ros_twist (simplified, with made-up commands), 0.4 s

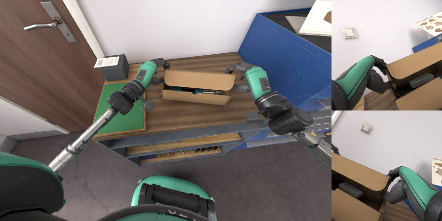R 566 -139 884, 68 48 -55, 58 11 81, 27, tips 12 26 124, 24 68 126, 6 68 125, -10 41 64, -21 39 58. L 560 111 884, 71 -44 -56, -59 6 -80, 26, tips 12 -27 124, 23 -71 125, 6 -65 125, -10 -41 63, -21 -39 57. Base. Head 12 42. Camera 185 17 1178, 54 15 -83, 20 -98 -5

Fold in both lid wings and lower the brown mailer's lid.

right_twist: {linear: {x: 0.005, y: -0.025, z: 0.013}, angular: {x: -0.03, y: 0.07, z: 0.00}}
right_gripper: {position: 0.027}
right_thumb: {thumb_x: 0.001, thumb_y: -0.003, thumb_z: 0.001}
right_index: {index_x: 0.001, index_y: 0.005, index_z: 0.003}
right_middle: {middle_x: 0.000, middle_y: 0.003, middle_z: 0.000}
right_ring: {ring_x: 0.000, ring_y: -0.001, ring_z: 0.004}
right_little: {little_x: -0.001, little_y: 0.000, little_z: 0.003}
left_twist: {linear: {x: 0.000, y: 0.000, z: 0.000}, angular: {x: 0.00, y: 0.00, z: 0.00}}
left_gripper: {position: 0.025}
left_thumb: {thumb_x: 0.002, thumb_y: 0.001, thumb_z: 0.003}
left_index: {index_x: 0.002, index_y: -0.003, index_z: 0.000}
left_middle: {middle_x: 0.000, middle_y: -0.003, middle_z: 0.001}
left_ring: {ring_x: 0.000, ring_y: 0.000, ring_z: 0.002}
left_little: {little_x: 0.000, little_y: 0.000, little_z: 0.000}
cmd_vel: {linear: {x: 0.000, y: 0.000}, angular: {z: 0.000}}
head: {pan: 0.00, tilt: 0.00}
